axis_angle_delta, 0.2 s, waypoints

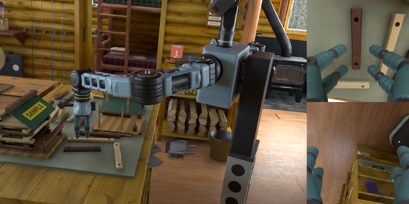R 232 -647 135, 0 0 -100, -59 81 0, 112, tips 19 -66 131, 19 66 131, -19 66 131, -19 -66 131. L 461 428 94, -1 -1 -100, 57 -82 0, 32, tips 19 24 131, 19 -24 131, -19 -24 131, -19 24 131. Base. Camera -209 1324 629, 37 -87 -34, -91 -42 8

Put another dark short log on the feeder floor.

right position: 0.0 0.0 0.0; index: 0.0 0.0 0.0
left position: 0.1 0.5 -2.3; rotation: 0.78 -0.62 0.04 0.5; gripper: 3.2; thumb: 0.0 0.0 0.0; index: 0.0 0.0 0.0; middle: 0.0 0.0 0.0; ring: 0.0 0.0 0.0
